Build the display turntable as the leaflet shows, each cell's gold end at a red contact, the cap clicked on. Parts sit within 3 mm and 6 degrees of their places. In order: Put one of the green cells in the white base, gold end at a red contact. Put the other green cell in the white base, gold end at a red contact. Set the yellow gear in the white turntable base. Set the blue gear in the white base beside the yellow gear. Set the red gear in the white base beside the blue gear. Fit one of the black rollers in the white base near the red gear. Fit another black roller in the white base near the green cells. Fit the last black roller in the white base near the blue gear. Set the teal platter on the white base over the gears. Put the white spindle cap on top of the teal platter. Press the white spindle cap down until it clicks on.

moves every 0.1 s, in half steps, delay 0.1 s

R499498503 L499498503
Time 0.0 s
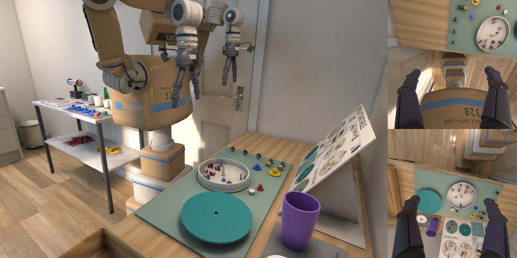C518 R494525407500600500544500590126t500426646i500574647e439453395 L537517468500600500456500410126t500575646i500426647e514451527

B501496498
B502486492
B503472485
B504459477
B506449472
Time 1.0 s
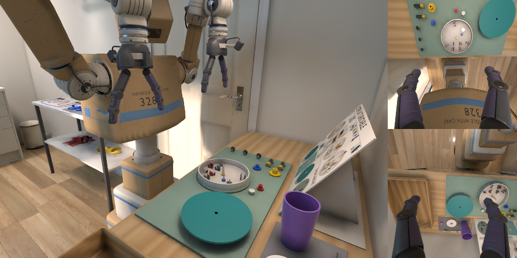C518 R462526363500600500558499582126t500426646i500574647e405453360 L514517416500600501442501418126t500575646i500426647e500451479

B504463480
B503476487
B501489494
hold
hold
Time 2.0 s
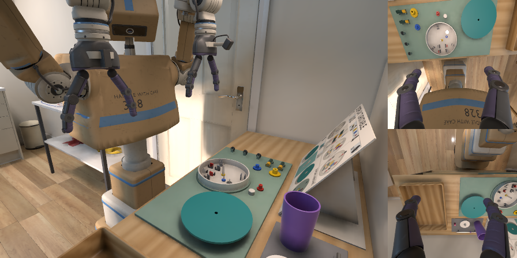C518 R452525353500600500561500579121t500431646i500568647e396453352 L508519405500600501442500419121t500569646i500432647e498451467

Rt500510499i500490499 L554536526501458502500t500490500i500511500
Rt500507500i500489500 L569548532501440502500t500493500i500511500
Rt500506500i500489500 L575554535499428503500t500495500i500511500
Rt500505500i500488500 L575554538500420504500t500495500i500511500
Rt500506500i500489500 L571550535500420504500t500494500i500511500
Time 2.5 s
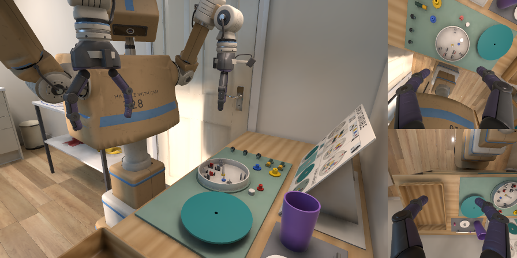C518 R452525353500600500561500579089t500444646i500550647e396453352 L528533413495600500502500400089t500556646i500450647e516456471

Rt500507500i500489500 L566546531499418503500t500493500i500504500
Rt500508500i500488500 L564544530499418503500t500492500i500504500
Rt500508500i500488500 L559542531499418503500t500492500i500503500
Rt500508500i500488500 L559542531499420503500t500501500i500505500
Rt500508500i500494500 L558540529498420504500t500490499i500522497
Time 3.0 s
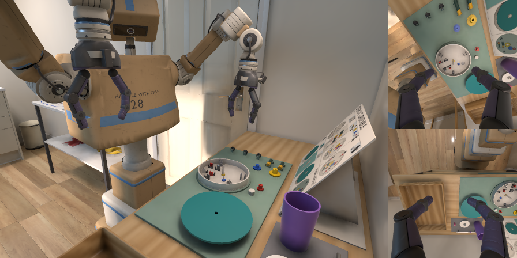C518 R452525353500600500561500579063t500455646i500535647e396453352 L543544420494600496563501423074t500547646i500456647e534466478

Rt500508500i500495500 L558542529497418502500t500498500i500501500
Rt500511500i500496500 L555542528496420500500
Rt500512500 L555540528496420500500t500501500
Rt500507499i500487497 L557540527496420500500
Rt500504500i500499500 L558542529496420500500e527534524
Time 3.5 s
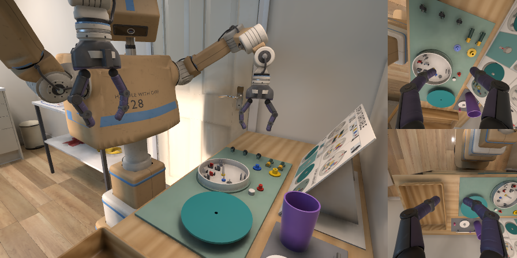C518 R452525354500600500561500579041t500470646i500527647e395453352 L559556426498599489599501487069t500544646i500458647e546477487

Rt500510498i500486497 L560544528497420499500
Rt500501500i500505501 L561546530496418498500
L561556530496420498500
Rt500496501 L560564528495422496500
L548574523495428496500
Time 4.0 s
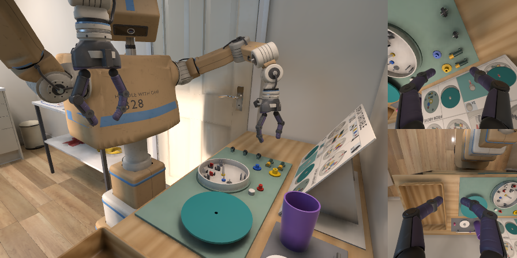C518 R453525354500600500561500579039t500472646i500527646e396453352 L578573434509599488578500563069t500543646i500457647e552488492

L530576515498440497500
L514570508498456497500
L504556502499472498500
L498536501499488498500
L497520502
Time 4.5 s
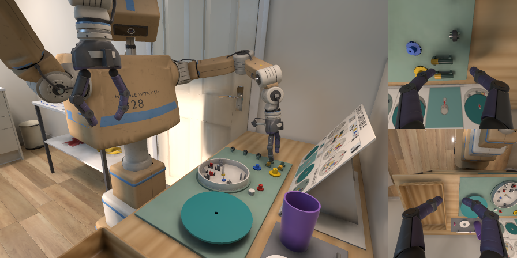C518 R453525354500600500561500579040t500471646i500528646e395453352 L581588436514599490556500583069t500543646i500457647e555499490

L497508502
hold
L498498501500500500500
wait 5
R495496503 L497494502
hold
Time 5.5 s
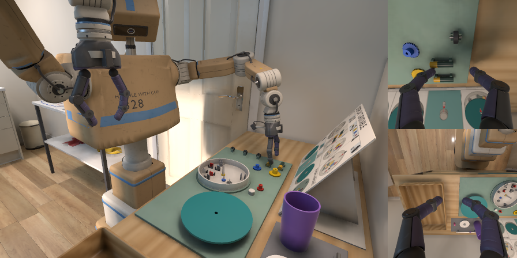C518 R452525354500600500561500579040t500471646i500528646e395453352 L581589436514599490556500583069t500543646i500457647e555500490

hold
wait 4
L499506503t500495500i500505500
L502518503e499506489
L502526503500498500500t500495500e500512493
L502532503t500495500i500505500
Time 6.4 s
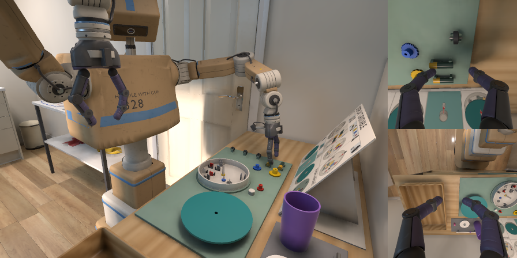C518 R452525354500600500561500579040t500471646i500528646e395453352 L581590435514598489556501583063t500539646i500460646e555500490

L503536505t500495500i500505501
L505536509t500495500i500505503
Lt500495500i500505504
Lt500495500
Lt500495500
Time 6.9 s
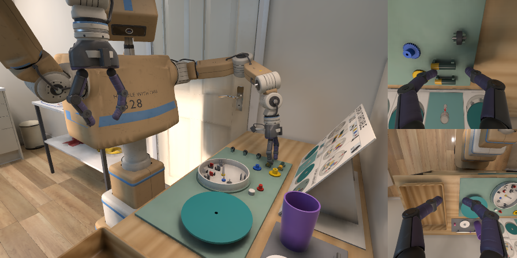C518 R451525354500600500561500579040t500471646i500528646e396453352 L580591435512598486556505582054t500533646i500462642e555502491

Lt500495500i500500504
Lt500495500
Lt500495500
Lt500495500i500500505
Lt500495500i500500505
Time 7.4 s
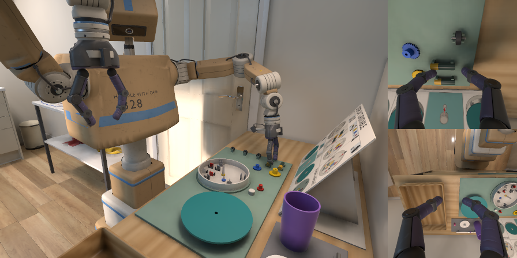C518 R452525354500600500561500579040t500471646i500528646e396453352 L581592435512598486556505583048t500525646i500461642e555502492

Lt500495500
Lt500495500
Lt500495500
Lt500495500
Lt500495500
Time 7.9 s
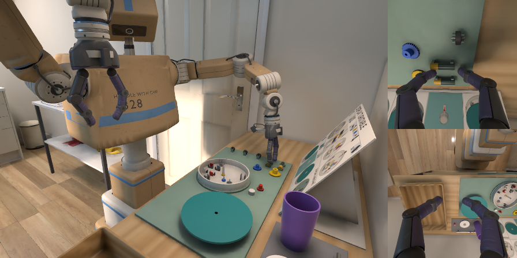C518 R452525354500600500561500579040t500471646i500528646e396453352 L581592435512598486556505583039t500517646i500461642e555502492

Lt500495500
Lt500495500
Lt500495500
Lt500498500i500504505
Lt500531499i500502506
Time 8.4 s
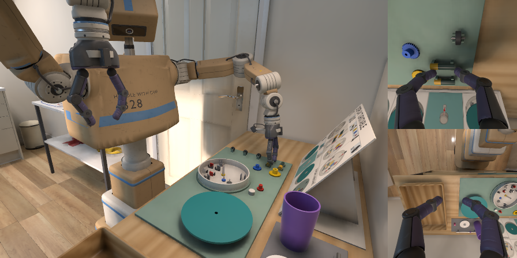C518 R452525354500600500561500579040t500471646i500528646e396453352 L581592435512598486556505583034t500511646i500460642e555502492

L502528508t500538498i500497506
Lt500535498i500496507
L503526510t500512499i500495507
L502520508t500500501i500495508
L501510506t500496501i500494507
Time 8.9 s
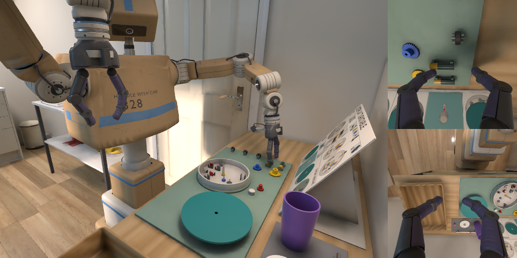C518 R452525354500600500561500579040t500471646i500528646e396453352 L581591435512598486556505583070t500546646i500460645e555502492

L501502506
L502496503i500494504
L500494500
L497492499i500495501
Li500497499
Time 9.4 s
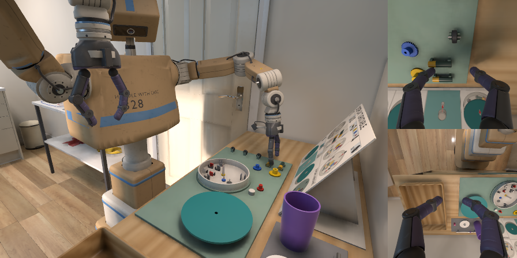C518 R452525354500600500561500579040t500471646i500528646e395453352 L582589436513599489556502583072t500544646i500455651e555500491

L497494502i500502497
Li500504496
hold
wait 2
L498496501
L498492501
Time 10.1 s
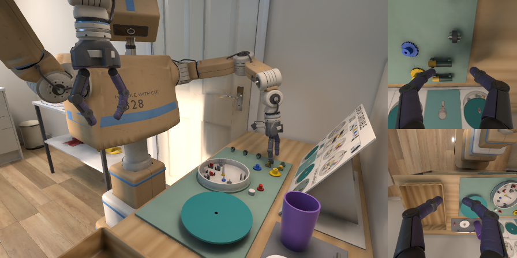C518 R452525354500600500561500579040t500471646i500528646e395453352 L581589436514599490555500583070t500544646i500457647e555499490

L496486500502500503500
L490484494508502509500
L483486487511502515500
L478490485512502516500
L478496485510502513500
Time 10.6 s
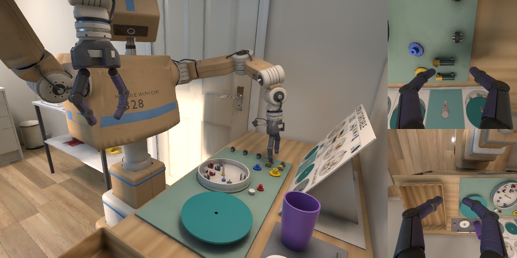C518 R452525354500600500561500579040t500471646i500528646e395453352 L579586434506600496556500583070t500544646i500457647e552498482

L482498489505502509500
L488498495503500505500
hold
L496498500
hold
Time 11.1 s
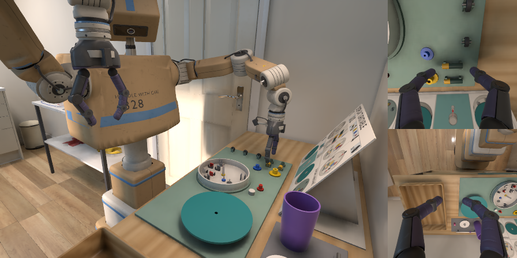C518 R452525354500600500561500579040t500471646i500528646e395453352 L576586432500600500557500582070t500544646i500457647e550499477

hold
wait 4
L499506503t500495500i500505500
L499514503
L498520504i500505500
L498522504t500495500i500505500
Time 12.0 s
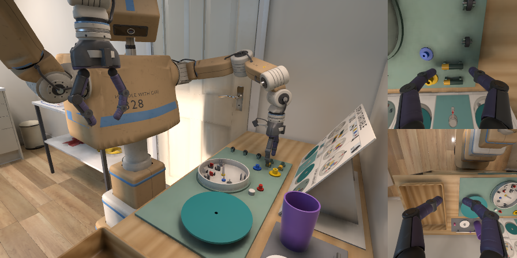C518 R452525354500600500561500579040t500471646i500528646e395453352 L576588432500600500557500582062t500540646i500461647e551501477

L498516504t500495500i500505500
L499508503t500495500i500505500
Lt500495500i500505500
Lt500495500i500505500
L497498502t500495500i500505500
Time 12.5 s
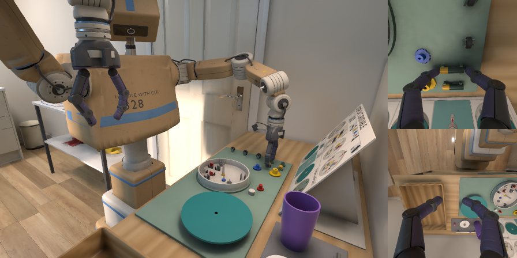C518 R452525354500600500561500579040t500471646i500528646e395453352 L576591432500600500557500582049t500533646i500467647e551502477

Lt500499500i500501500
Lt500496499i500506499
Lt500493498i500511497
Lt500490498i500514497
Lt500491498
L497496502t500490498i500514497
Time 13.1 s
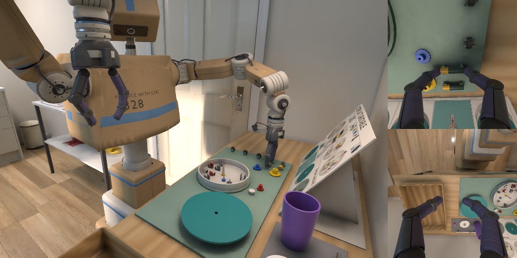C518 R452525354500600500561500579040t500471646i500528646e395453352 L576592432500600500557500582045t500531646i500469646e551502477

L497490502
L498482504500502500500
L498468504500510500500t500491498
L494456501500520500500
L475454496500542500500
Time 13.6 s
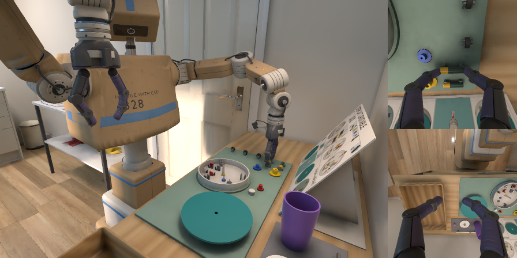C518 R452525354500600500561500579040t500471646i500528646e395453352 L576587432500600500561500579045t500531646i500469646e550499478

L457458493500562500500e491460501
L444470491500570500500e489462497
L438482489500576500500
L443490489500576500500
L447494491501576502500
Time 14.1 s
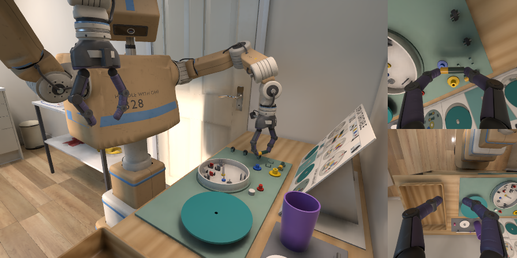C518 R452525354500600500561500579040t500471646i500528646e395453352 L563579429501600500595499531045t500531646i500469646e548489479

L449496492501576502500
L449498492500578500500
L451496491500576500500
L452498493501574502500
L451498491499576503500e484482484
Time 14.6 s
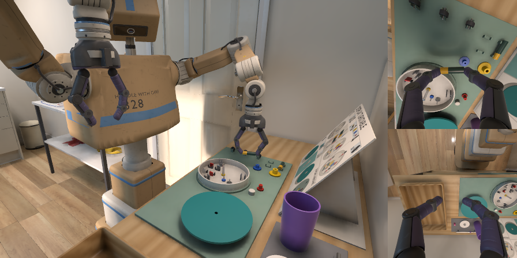C518 R452525354500600500561500579040t500471646i500528646e395453352 L550579426501600500592500461045t500531646i500469646e546486476

L454498492498576501500
L452496493500576500500
L452496493500576500500
L451498491498576501500
L451498491498576501500
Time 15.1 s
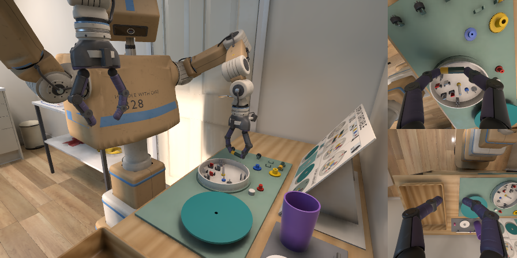C518 R452525354500600500561500579040t500471646i500528646e395453352 L538579424500600500545500411045t500531646i500469646e541481472

L447498491500578500500
L444498491500576500500
L441500490500576500500e469486470
L438500489501576502500
L441504490501566502500
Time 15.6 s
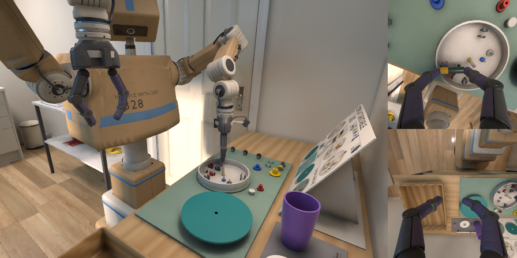C518 R452525354500600500561500579040t500471646i500528646e395453352 L523579420500600500475500403045t500531646i500469646e534477464

L446508490498554501500
L462516494498534501500
L478522499498518501500
L494518501498508501500
L498512504
